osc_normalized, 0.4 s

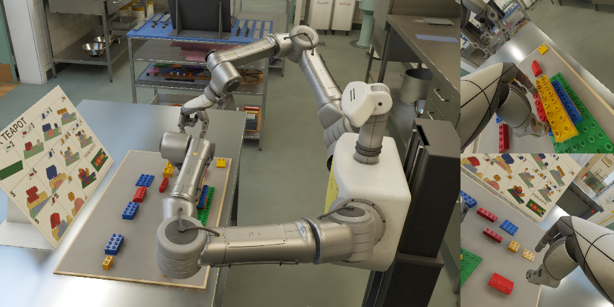R 587 -240 1007, 1 0 -100, 100 4 1, 24, tips 14 22 134, 16 79 136, 7 47 80, -11 43 71. L 553 -56 920, 2 -1 -100, -8 100 -1, 38, tips 12 -13 134, 16 -86 135, 7 -48 68, -11 -46 60. Base. Camera 242 1046 1702, 14 -85 -50, -98 -18 3

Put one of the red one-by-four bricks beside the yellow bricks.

[0.000, 0.000, 0.000, 0.000, 0.000, 0.000, 0.54, 0.000, 0.000, 0.000, 0.000, 0.000, 0.000, 0.000, 0.000, 0.000, 0.000, 0.000, 0.000, 0.001, 0.000, 0.039, -0.001, -0.005, 0.011, 0.21, -0.019, 0.186, 0.031, -0.016, -0.176, 0.033, 0.000, 0.000, 0.000, 0.000, 0.000, 0.000, 0.000, 0.000, 0.000]
